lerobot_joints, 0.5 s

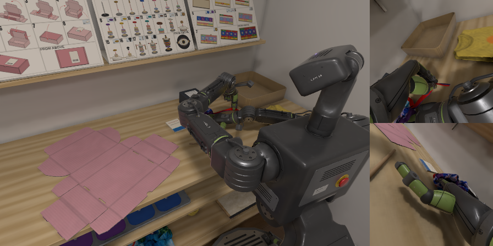R joints 55 32 -69 96 41 -39 19, 556 -13 722, 27 20 -94, 65 69 33, 95, tips 120 35 37, 26 139 101, 4 150 106, -18 144 97, -24 37 55. L joints 87 4 -82 67 77 -58 28, 563 -132 845, -11 -14 -98, -77 63 0, 0, tips 15 -40 125, 24 -50 126, 6 -48 126, -10 -43 56, -22 -41 51. Torso joints 264. Base. Camera -291 546 1466, 75 -34 -57, -40 -91 2
{"right_j1.pos": 54.6, "right_j2.pos": 31.9, "right_j3.pos": -69.0, "right_j4.pos": 95.8, "right_j5.pos": 41.3, "right_j6.pos": -39.2, "right_j7.pos": 19.1, "right_grip.pos": 99, "right_thumb_x.pos": 120.0, "right_thumb_y.pos": 34.6, "right_thumb_z.pos": 37.0, "right_index_x.pos": 26.1, "right_index_y.pos": 139.5, "right_index_z.pos": 101.2, "right_middle_x.pos": 4.0, "right_middle_y.pos": 149.6, "right_middle_z.pos": 106.0, "right_ring_x.pos": -17.6, "right_ring_y.pos": 144.4, "right_ring_z.pos": 97.2, "right_little_x.pos": -23.7, "right_little_y.pos": 37.0, "right_little_z.pos": 54.7, "left_j1.pos": 86.8, "left_j2.pos": 4.1, "left_j3.pos": -81.9, "left_j4.pos": 67.1, "left_j5.pos": 76.5, "left_j6.pos": -58.3, "left_j7.pos": 28.1, "left_grip.pos": 0, "left_thumb_x.pos": 14.9, "left_thumb_y.pos": -40.1, "left_thumb_z.pos": 125.1, "left_index_x.pos": 24.4, "left_index_y.pos": -50.0, "left_index_z.pos": 125.7, "left_middle_x.pos": 6.1, "left_middle_y.pos": -48.2, "left_middle_z.pos": 125.9, "left_ring_x.pos": -10.0, "left_ring_y.pos": -42.9, "left_ring_z.pos": 55.9, "left_little_x.pos": -21.7, "left_little_y.pos": -41.4, "left_little_z.pos": 51.1, "t1.pos": 263.9, "forward.pos": 0.0, "left.pos": 0.0, "turn_left.pos": 0.0}

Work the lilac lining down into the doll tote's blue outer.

{"right_j1.pos": 54.7, "right_j2.pos": 31.9, "right_j3.pos": -69.0, "right_j4.pos": 95.9, "right_j5.pos": 41.5, "right_j6.pos": -39.3, "right_j7.pos": 19.0, "right_grip.pos": 99, "right_thumb_x.pos": 120.0, "right_thumb_y.pos": 34.6, "right_thumb_z.pos": 36.9, "right_index_x.pos": 26.2, "right_index_y.pos": 139.4, "right_index_z.pos": 101.3, "right_middle_x.pos": 4.0, "right_middle_y.pos": 149.2, "right_middle_z.pos": 105.4, "right_ring_x.pos": -17.7, "right_ring_y.pos": 144.4, "right_ring_z.pos": 97.1, "right_little_x.pos": -23.7, "right_little_y.pos": 37.0, "right_little_z.pos": 54.6, "left_j1.pos": 86.9, "left_j2.pos": 3.8, "left_j3.pos": -81.9, "left_j4.pos": 67.5, "left_j5.pos": 76.2, "left_j6.pos": -58.4, "left_j7.pos": 28.9, "left_grip.pos": 0, "left_thumb_x.pos": 21.9, "left_thumb_y.pos": -85.2, "left_thumb_z.pos": 97.6, "left_index_x.pos": 16.2, "left_index_y.pos": -27.2, "left_index_z.pos": 113.7, "left_middle_x.pos": 3.2, "left_middle_y.pos": -26.3, "left_middle_z.pos": 111.3, "left_ring_x.pos": -9.9, "left_ring_y.pos": -42.6, "left_ring_z.pos": 55.8, "left_little_x.pos": -21.0, "left_little_y.pos": -40.6, "left_little_z.pos": 51.8, "t1.pos": 263.9, "forward.pos": 0.0, "left.pos": 0.0, "turn_left.pos": 0.0}
